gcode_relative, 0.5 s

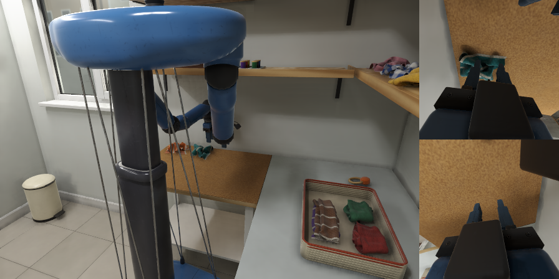R 593 1 907, 10 1 -99, 99 5 10, 38. L 634 126 906, 10 1 -99, -99 -6 -10, 38. Base. Camera -701 -584 1460, 83 44 -35, 47 -88 -2

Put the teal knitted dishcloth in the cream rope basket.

T1 G91 G1 X0.4 Y0.4 Z0.2 A-0.2 B0.1 C0.5 S37.7
M100 (base) -8.2 22.6 9.4
